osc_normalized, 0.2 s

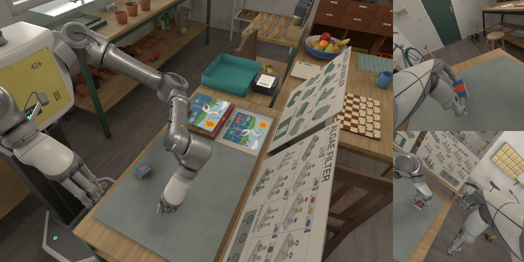R 487 -178 342, 0 0 -100, 100 0 0, 104, tips 9 -10 133, 25 112 135, 7 113 135, -11 113 131. L 599 -16 76, -26 -2 -97, -9 100 0, 26, tips 15 -21 122, 17 -78 123, 7 -49 68, -11 -47 60. Base. Camera 874 -339 835, -32 63 -70, 89 46 1

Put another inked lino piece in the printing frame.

[-0.001, 0.003, 0.001, 0.000, 0.000, 0.000, -1.00, 0.000, 0.000, 0.000, 0.000, 0.000, 0.000, 0.000, 0.000, 0.000, 0.000, 0.000, 0.000, -0.104, 0.267, 0.000, 0.008, 0.003, 0.231, 0.80, 0.000, 0.000, 0.000, 0.000, 0.000, 0.000, 0.000, 0.000, 0.000, 0.000, 0.000, 0.000, 0.000, 0.000, 0.000]
